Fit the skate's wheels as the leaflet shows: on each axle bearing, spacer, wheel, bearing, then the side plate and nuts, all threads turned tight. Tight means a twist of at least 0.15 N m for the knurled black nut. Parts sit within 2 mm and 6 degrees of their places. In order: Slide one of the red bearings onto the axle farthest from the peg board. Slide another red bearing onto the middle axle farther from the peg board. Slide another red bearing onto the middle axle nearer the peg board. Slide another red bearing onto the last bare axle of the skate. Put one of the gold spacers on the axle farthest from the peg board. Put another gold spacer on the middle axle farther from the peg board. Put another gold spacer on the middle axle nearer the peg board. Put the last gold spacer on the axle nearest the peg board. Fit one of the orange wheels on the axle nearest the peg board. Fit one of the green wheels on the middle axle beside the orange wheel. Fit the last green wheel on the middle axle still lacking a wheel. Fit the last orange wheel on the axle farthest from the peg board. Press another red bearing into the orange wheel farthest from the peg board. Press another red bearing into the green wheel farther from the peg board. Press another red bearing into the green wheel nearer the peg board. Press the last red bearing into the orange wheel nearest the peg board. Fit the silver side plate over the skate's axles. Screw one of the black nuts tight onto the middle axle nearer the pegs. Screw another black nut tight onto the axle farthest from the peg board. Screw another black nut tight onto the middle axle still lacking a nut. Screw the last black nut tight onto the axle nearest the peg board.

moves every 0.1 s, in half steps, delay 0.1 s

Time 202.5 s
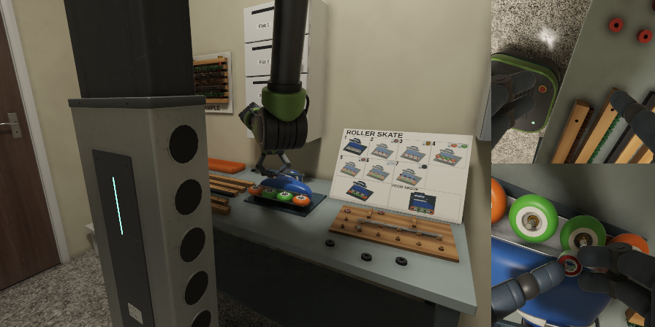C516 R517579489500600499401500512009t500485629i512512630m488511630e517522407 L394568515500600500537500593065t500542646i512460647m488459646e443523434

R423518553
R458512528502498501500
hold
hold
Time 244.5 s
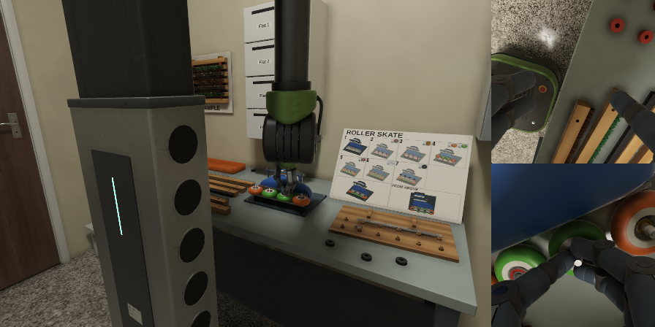C516 R532589479499600503559503419000t500492645i512507646m488507645e521525380 L393568515500600500537500593065t500542646i512460647m488459646e443523434

R502498494
R500482497496500499500t500469501i500516488m500515488
R499466502497500497500i500498495m500498495
R497470500m500493499
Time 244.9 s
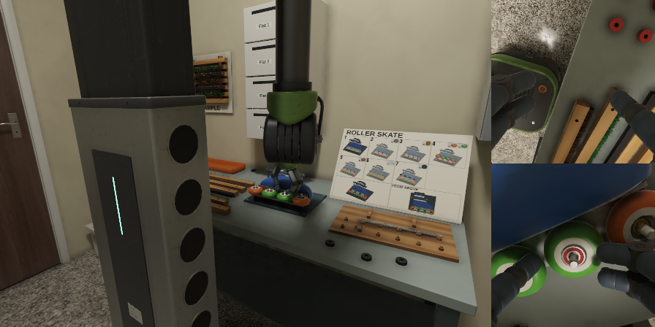C516 R533589478499600501559501419051t500460646i512528632m488528632e521525380 L394568515500600500537500593065t500542646i512460647m488459646e443523434

Rt500499500i500497500m500497500
Rt500516495i500495497m500495497
Rt500503496i500497500m500497500
Rt500508485i500495501m500495501
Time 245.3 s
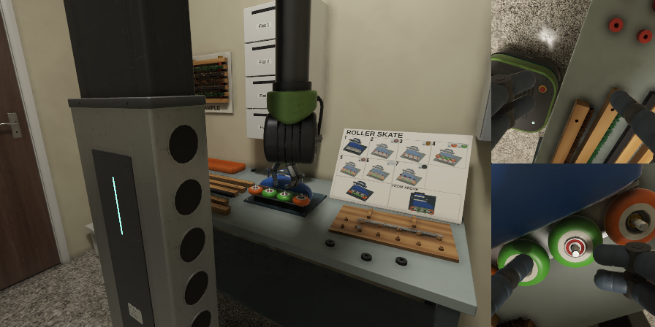C516 R532586478500600500559500419043t500463644i512522630m488522629e521525380 L394568515500600500537500593065t500542646i512460647m488459646e442523434

Rt500504487i500497501
Rt500508489i500496500m500496500
Rt500510496
Rt500509499m500498500
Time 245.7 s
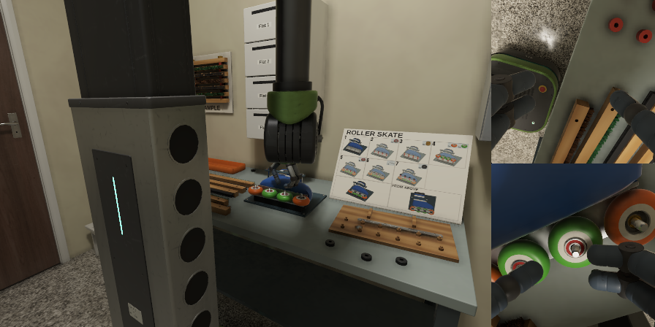C516 R533586478500600500559500419033t500468631i512519631m488519631e521525380 L394568515500600500537500593065t500542646i512460647m488459646e443523434

Rt500505498i500497499m500497499
Rt500512493i500490496m500490496
Rt500505500i500500501m500501500
Rt500502502i500505501m500505501
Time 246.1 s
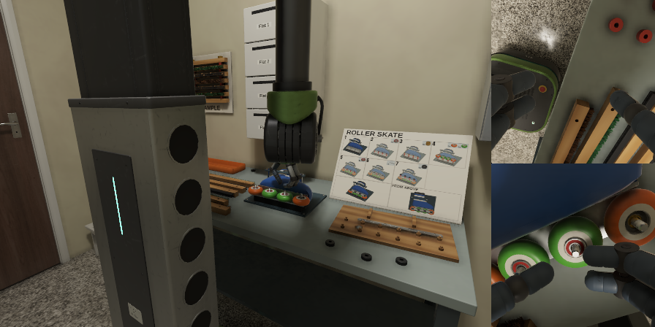C516 R533586478500600500559500419020t500478628i512514629m488514630e521525380 L394568515500600500537500593065t500542646i512460647m488459646e443523434

R514494486498502499500m500507502
R536482470497508497500
R566474443493520496500
R593474421488536492500
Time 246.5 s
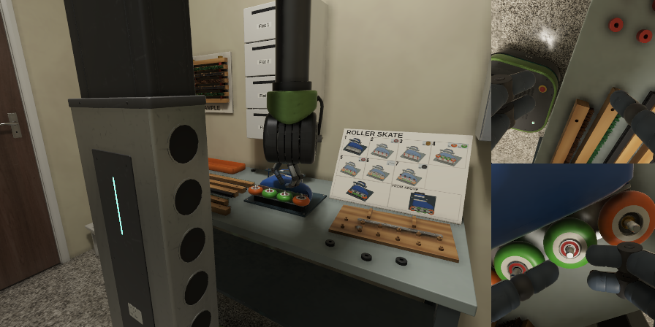C516 R536584476501600499557499418022t500480630i512519630m488518630e520525378 L394568515500600500537500593065t500542646i512460647m488459646e443523434

R611482406482550490500
R622490399479558490500
R624502398477560491500
R625512396475560492500
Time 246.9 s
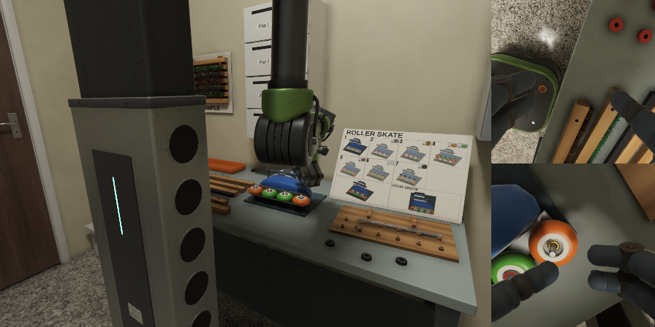C516 R555581460503599489532489406022t500480630i512519630m488519630e516524374 L394568515500600500537500593065t500542646i512460647m488459646e443523434

R622528399475560495500
R620544402474560496500
R602558416479550497500
R580566434484536497500
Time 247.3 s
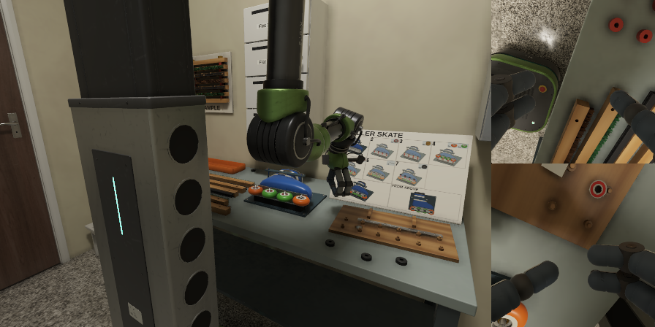C516 R575586443499597475497475403022t500480630i512519630m488519630e517524378 L394568515500600500537500593065t500542646i512460647m488459646e443523434

R549556458491520498500
R524534478
hold
hold
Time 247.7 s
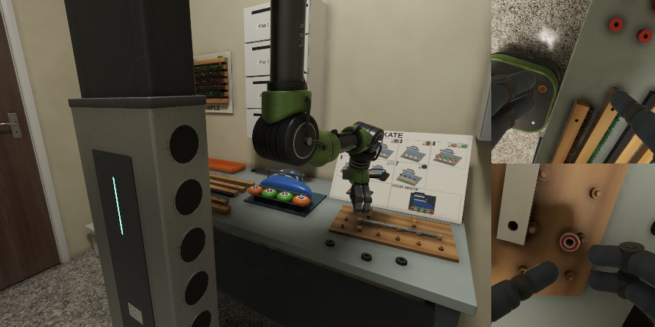C516 R583594436496595470485470406022t500480630i512519630m488519630e518525381 L394568515500600500537500593065t500542646i512460647m488459646e443523434

hold
hold
R501502498
R501514496
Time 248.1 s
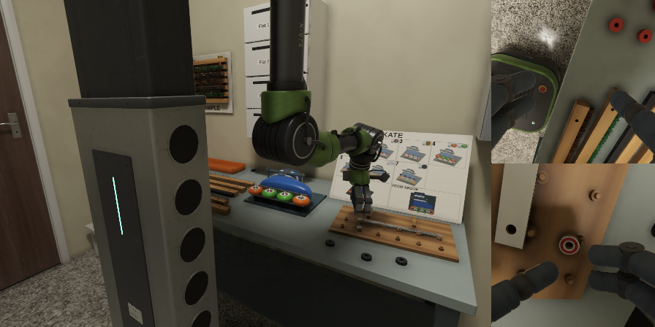C516 R583595436496595470485470406022t500480630i512519630m488519630e518525381 L394568515500600500537500593065t500542646i512460647m488459646e443523434

R501528493
R498538490502502501500
R498540490
R498532490
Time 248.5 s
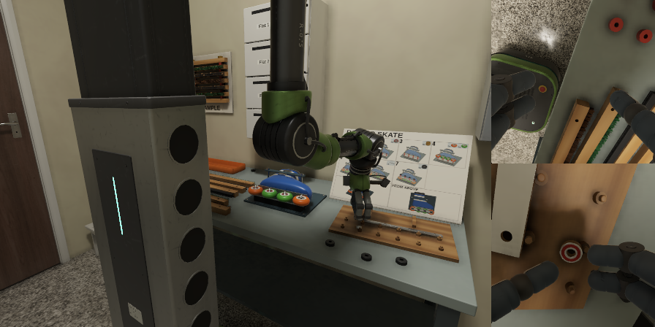C516 R583600435495595470485470406022t500480630i512519630m488519630e518525381 L394568515500600500537500593065t500542646i512460647m488459646e443523434

R499524492
R498518493
R500514494
R498510496
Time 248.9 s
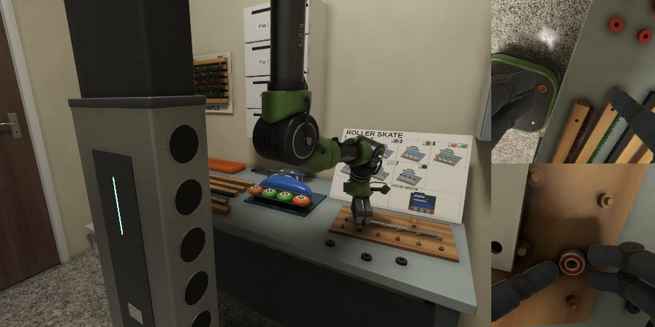C516 R583604434495595470485470406022t500480630i512519630m488519630e519525381 L394568515500600500537500593065t500542646i512460647m488459646e443523434

hold
hold
Rt500504500i500496500m500496500
Rt500505500i500495500m500495500
hold
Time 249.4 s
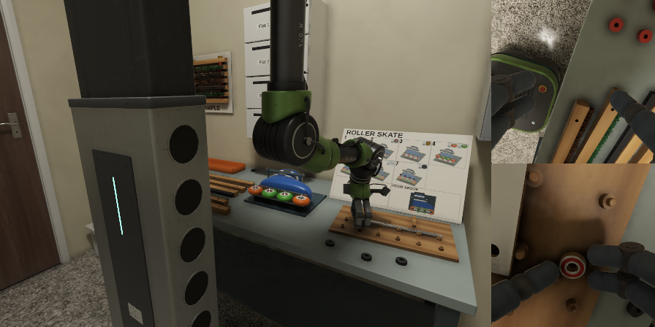C516 R583605434495595470485470406019t500482629i512518630m488517630e518525381 L394568515500600500537500593065t500542646i512460647m488459646e443523434

Rt500505500i500495500m500495500
Rt500499500i500495500m500495500
Rt500499500i500495500m500500501
Rt500502499i500499499m500499499
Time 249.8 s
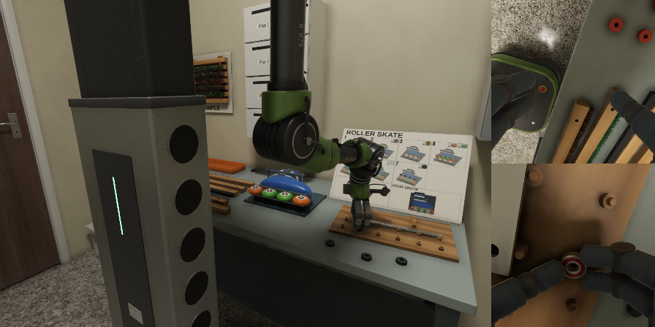C516 R583605434495595470485470406012t500484630i512513631m488513631e518525381 L394568515500600500537500593065t500542646i512460647m488459646e443523434

Rt500506497i500499498m500498498
Rt500508496i500498497m500496497
Rt500506497i500497498
R500496497t500503499m500496498
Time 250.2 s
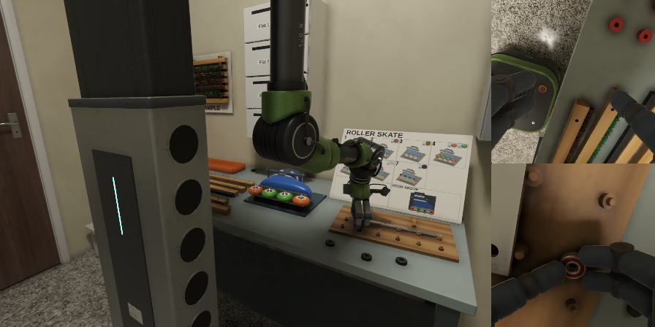C516 R583605434495595470485470406009t500487628i512513630m488514631e518525381 L394568515500600500537500593065t500542646i512460647m488459646e443523434

R500482497
R497460500500498500500t500504498
R489424509504488498500
R473396522510476498500
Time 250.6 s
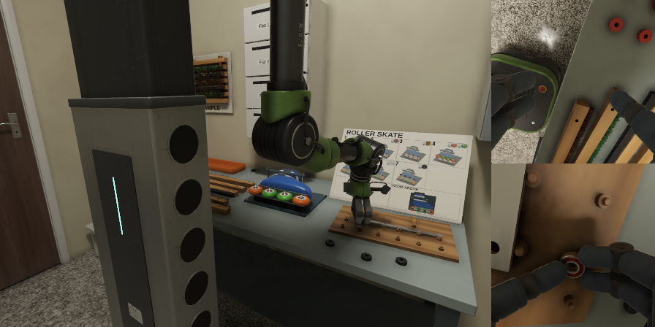C516 R583601434496595471485470406009t500487628i512513630m488513631e517525380 L394568515500600500537500593065t500542646i512460647m488459646e443523434

R447386547517458499500
R421396569521444502500t500505497i500497499m500496498
R398420589525436505500t500506497i500496499m500495498
R387446599526434506500t500507496i500495498
